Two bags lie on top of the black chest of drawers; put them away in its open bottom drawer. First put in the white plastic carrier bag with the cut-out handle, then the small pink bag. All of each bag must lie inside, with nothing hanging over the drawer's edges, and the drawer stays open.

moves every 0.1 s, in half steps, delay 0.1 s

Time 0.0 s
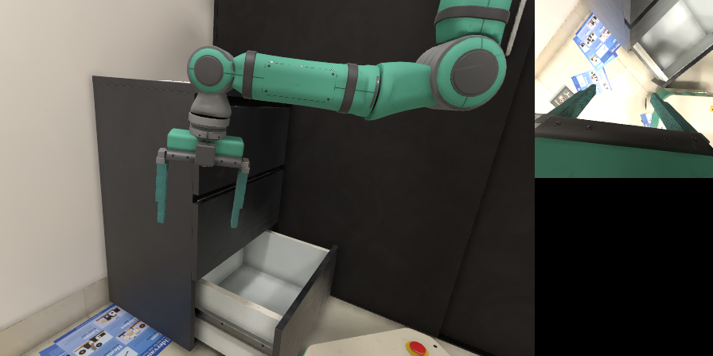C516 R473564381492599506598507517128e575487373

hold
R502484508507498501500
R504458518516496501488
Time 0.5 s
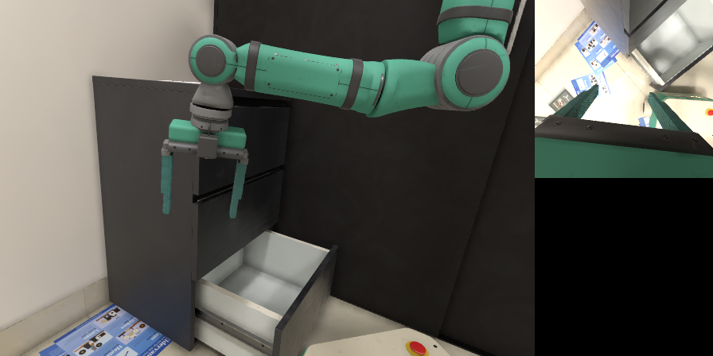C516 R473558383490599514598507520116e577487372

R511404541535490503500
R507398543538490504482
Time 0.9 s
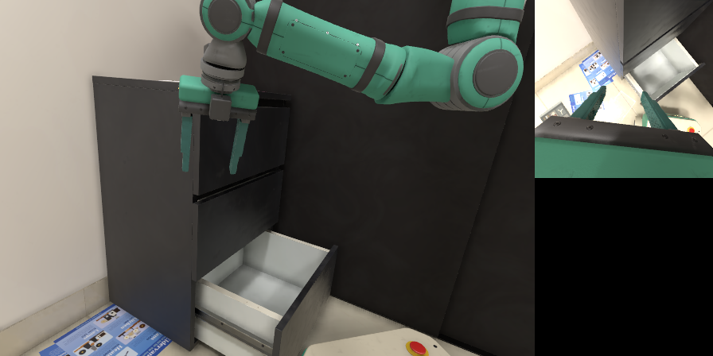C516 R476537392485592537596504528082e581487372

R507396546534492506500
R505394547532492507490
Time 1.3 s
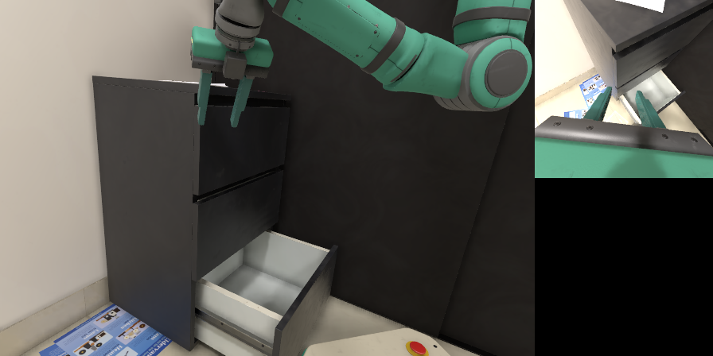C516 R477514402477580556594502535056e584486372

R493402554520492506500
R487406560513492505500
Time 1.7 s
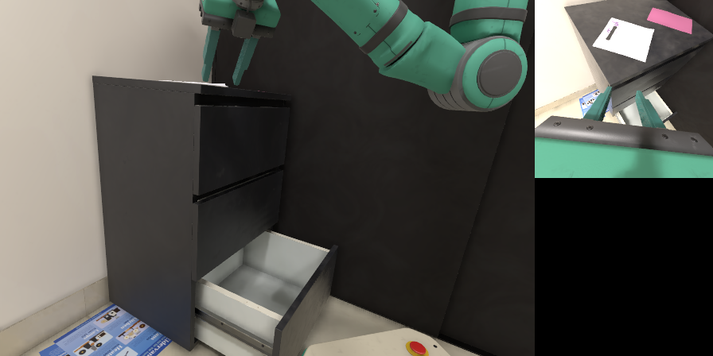C516 R475493414470572563591501542056e583486372

R463450584499492498500
R459468591497492499500
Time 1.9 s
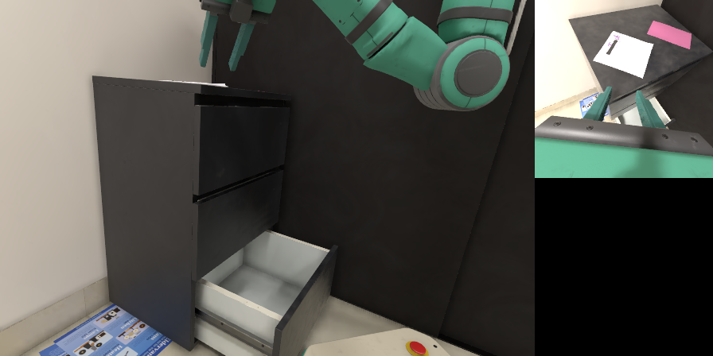C516 R471486423469572562589500545056e577487373

R455490591497492499500
R454512589497494499500
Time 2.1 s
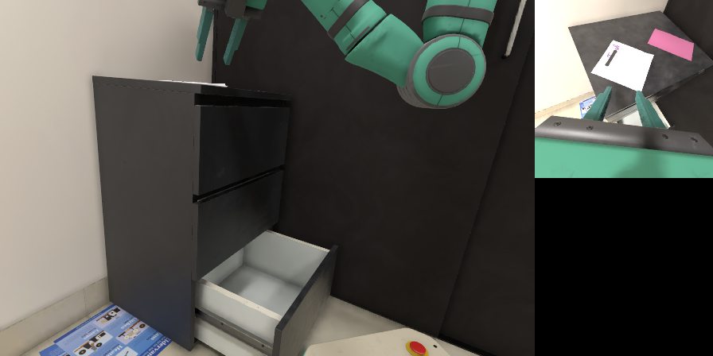C516 R466483433467573560588500548056e569487374

R462528574500496500500
R474534548501496502500
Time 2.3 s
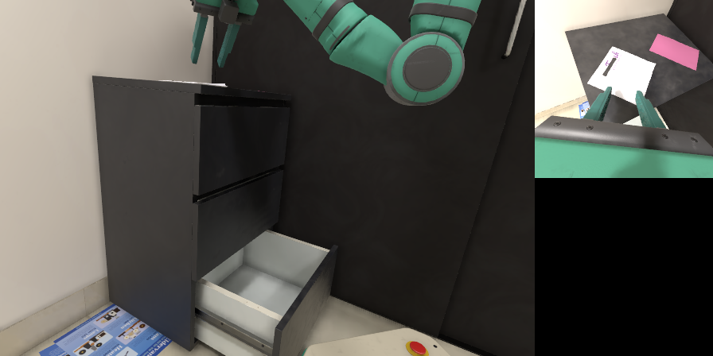C516 R461485443467574558587500550056e563486376

R485526525
R495512509
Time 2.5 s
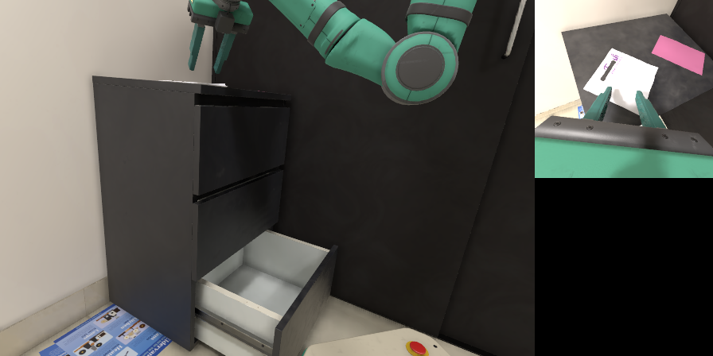C516 R459489447466574558586500551056e562486377

R498504501500500500500
hold
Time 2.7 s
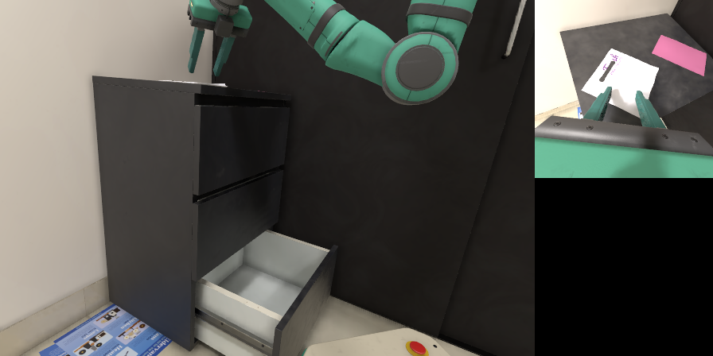C516 R459490448465574558586500551056e562486377

hold
hold
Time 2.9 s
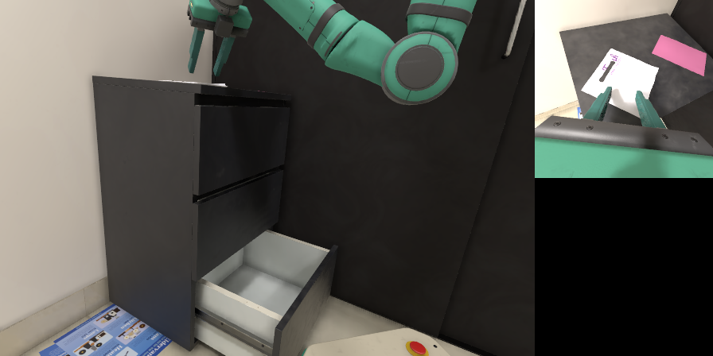C516 R459490448466574558586500551056e562486377

hold
R497500495
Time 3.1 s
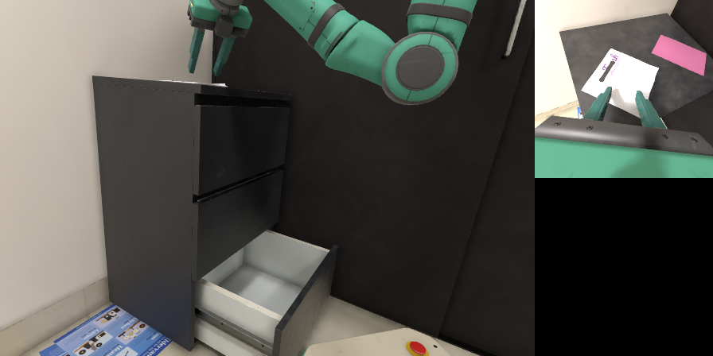C516 R459490448466574558586500551056e562486377

R497500493
hold
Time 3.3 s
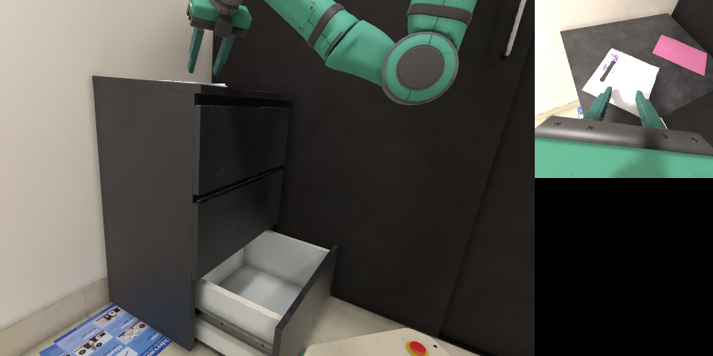C516 R458490447465574558586500551056e562486377

hold
hold
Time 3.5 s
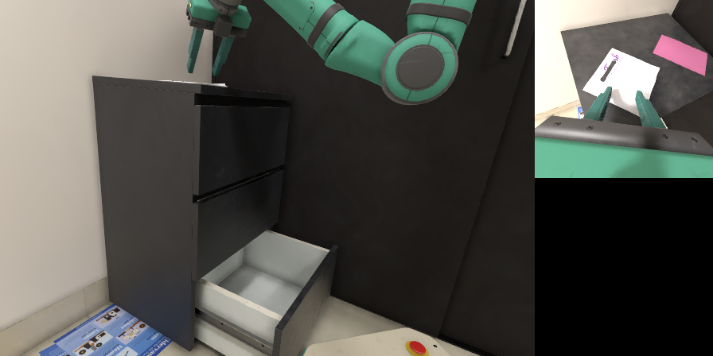C516 R458490447465574558586500551056e562486377

R499512498
R501526502
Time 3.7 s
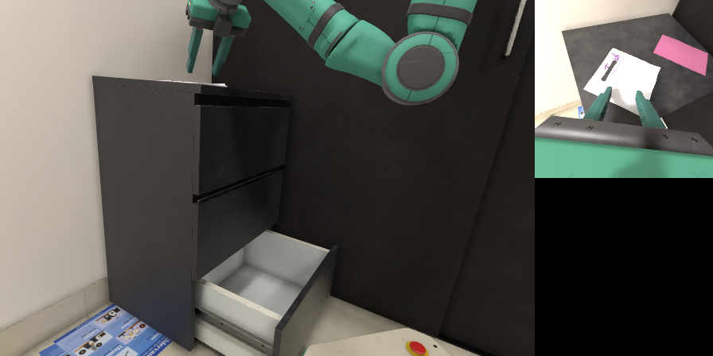C516 R458490446465574558586500551056e562486377

R500528504
R500524504
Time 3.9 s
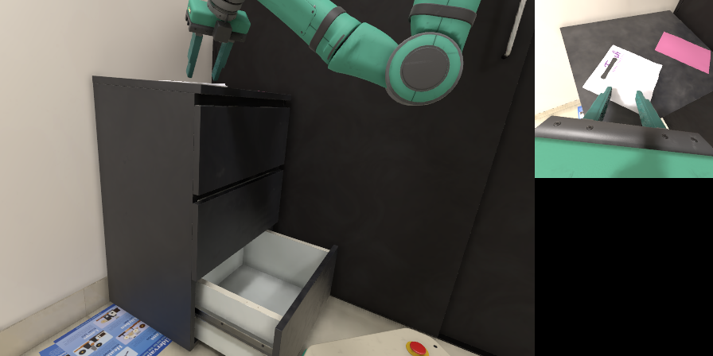C516 R458493447465574558586500551056e563486377

R502518504
R501512502
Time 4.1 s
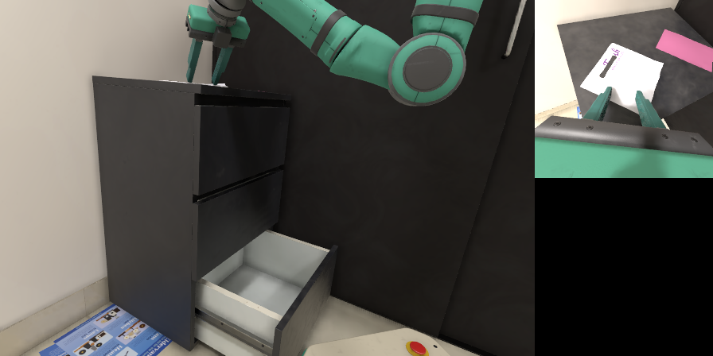C516 R458496447466574558586500551056e564486377

R500508500500500500497
R502508499
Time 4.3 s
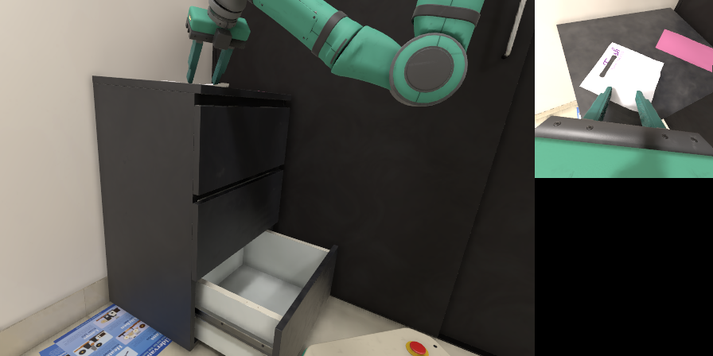C516 R458496447465573559586500551056e565486376

R501508497
R499508498
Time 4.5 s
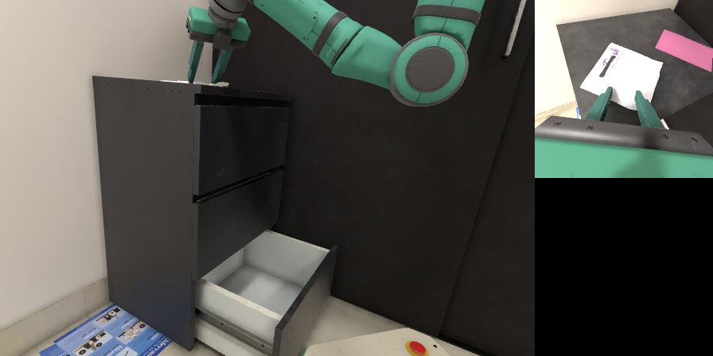C516 R458496447465573559586500551053e565486376

hold
hold
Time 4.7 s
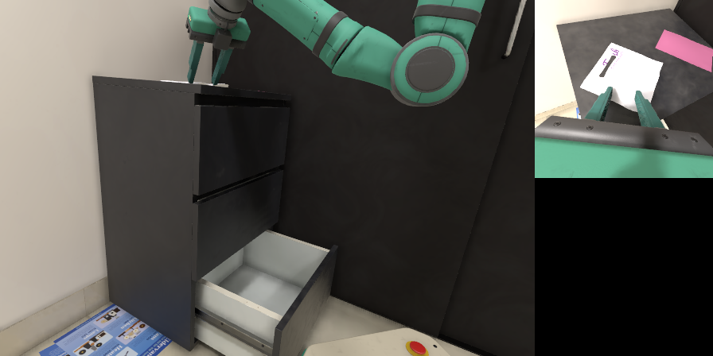C516 R458496447465573559586500551053e565486376

hold
R499508498497500499492
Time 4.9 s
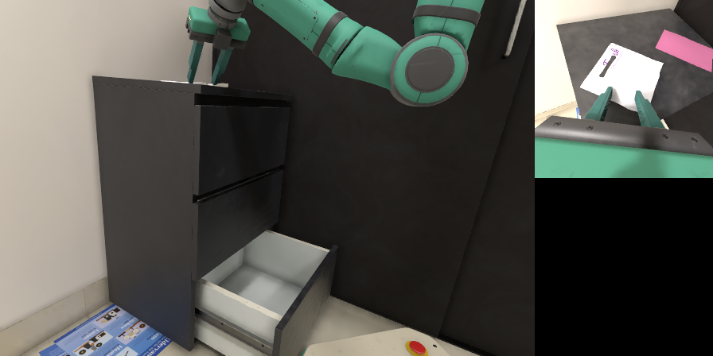C516 R458496447465573559586500551053e565486377

hold
R502508499
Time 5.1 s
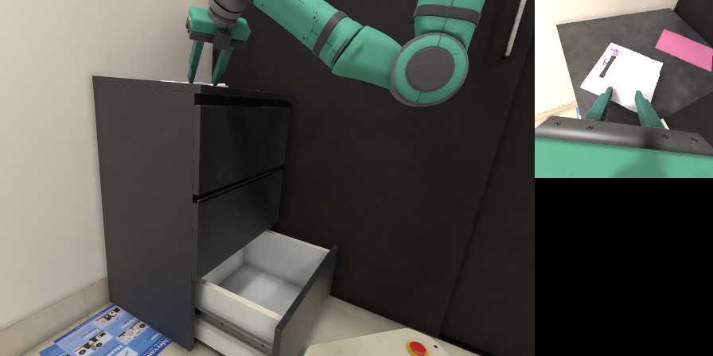C516 R458496447466573559586500550045e565486376

R499508498497498499492
hold
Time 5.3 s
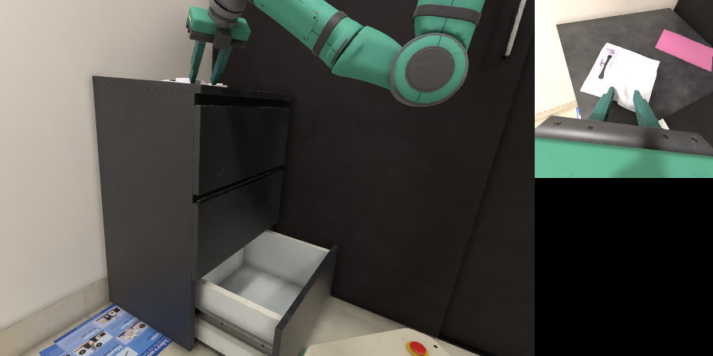C516 R458496447465573559586500551037e565486376

R499508498500500500492
hold
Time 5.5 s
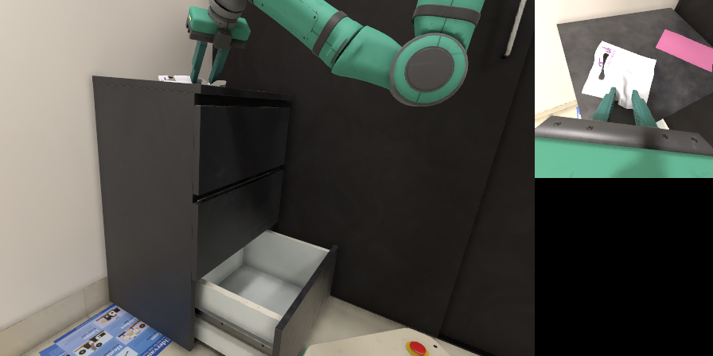C516 R458496447465573559586500551029e565486376

R500508500497500499492
hold
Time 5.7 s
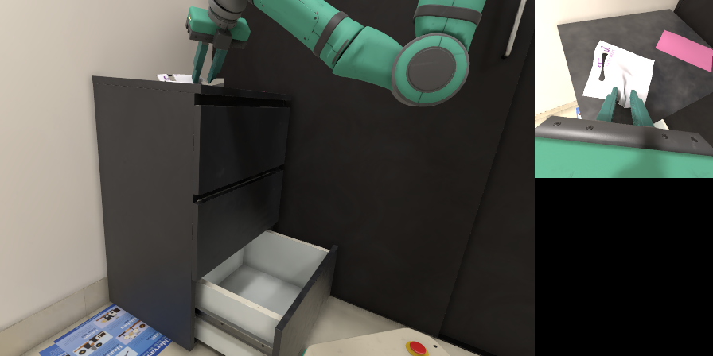C516 R458496447465573559586500551022e565486376

R501508502497500499492
hold
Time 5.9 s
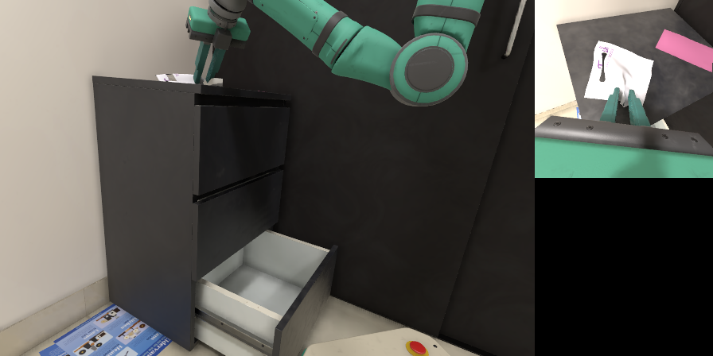C516 R458496448465573559586500551014e565486377

R501508497499500498494
R499508498
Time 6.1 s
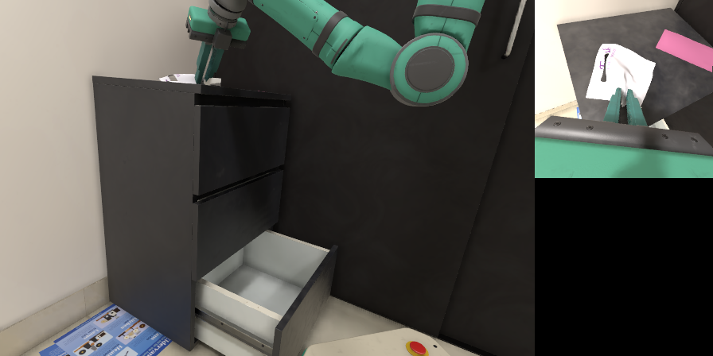C516 R458496447465573559586500551006e565486376

R500508500498500501497
R501508502
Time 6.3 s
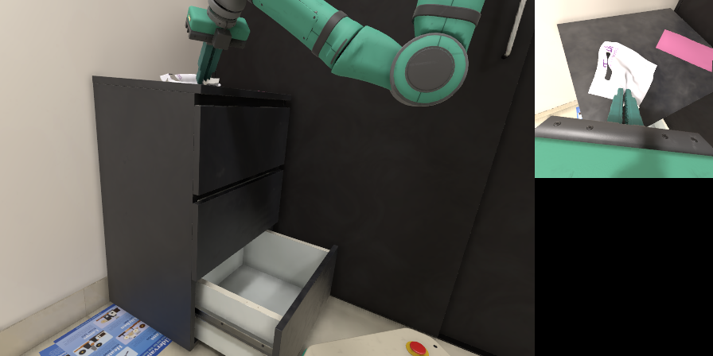C516 R458496447465573559586500551002e565486376

hold
hold
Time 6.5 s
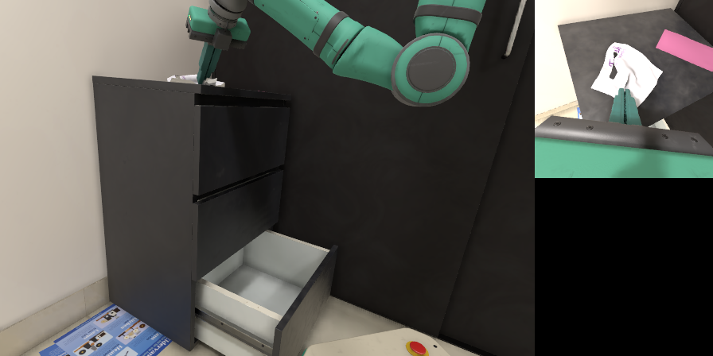C516 R458496447465573559586501551002e565486376

R501508502499500498497
hold
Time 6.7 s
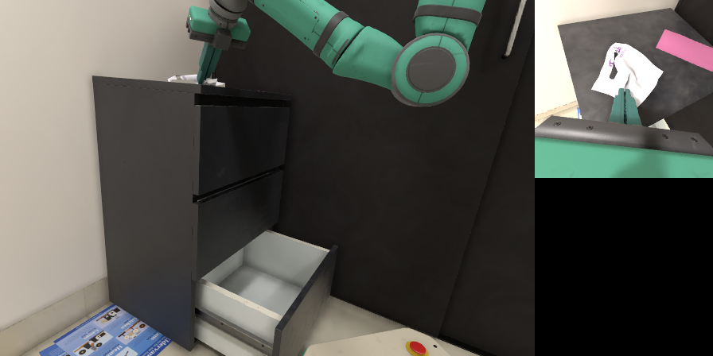C516 R458496447465573559586501551002e565486376

R500508500
hold
R502500499
R506476499499502498500
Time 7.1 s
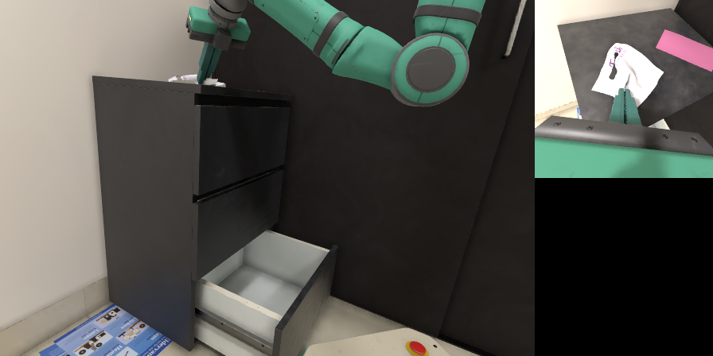C516 R458496447465573559586501551002e565486376

R518448496500506500500
R544434490503512501500
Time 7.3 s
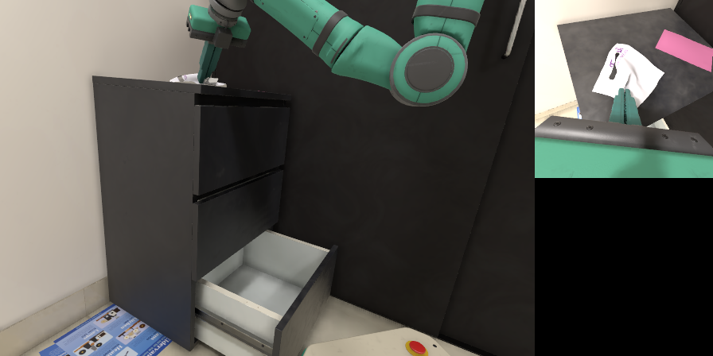C516 R459494447465573559586500551002e564486377

R568436485505518502500
R587450478505524502500
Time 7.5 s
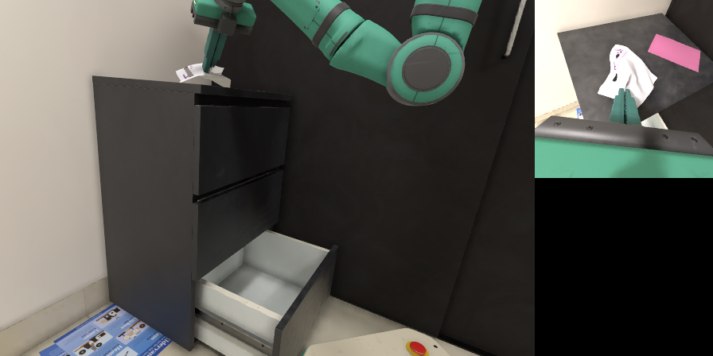C516 R463487446467573561588501547002e564486376

R600470476505528502500
R604490476506530499500e565502493
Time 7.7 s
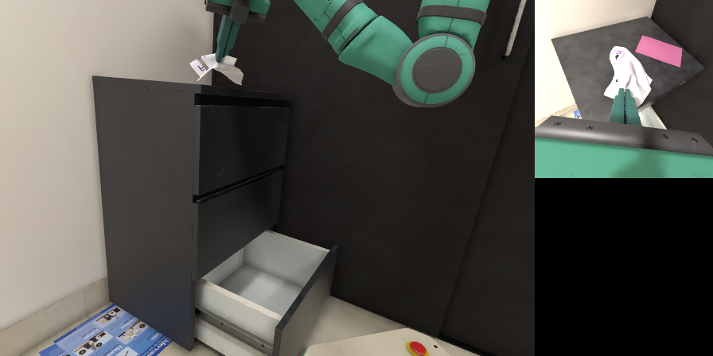C516 R472481444472571564592501539002e568487375

R607508477506532499500
R604530476505532497500
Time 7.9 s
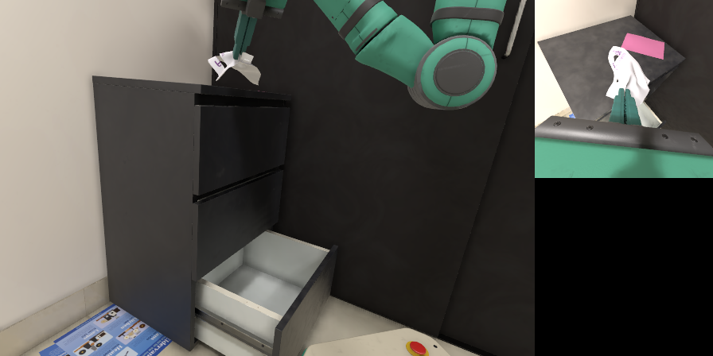C516 R484479441478569569596501530002e576487374

R599548479503532496500
R586566481501528497500
